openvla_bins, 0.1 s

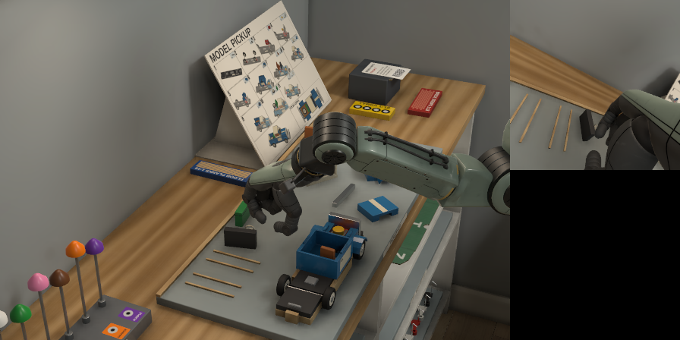R 31 107 1509, 0 86 51, -69 -37 62, 11, tips 22 35 128, 23 78 131, 8 53 89, -13 49 79. Camera 937, -2 -87 -50

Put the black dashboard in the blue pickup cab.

122 127 133 127 152 141 25 128 128 128 128 128 128 128 128 128 128 128 128
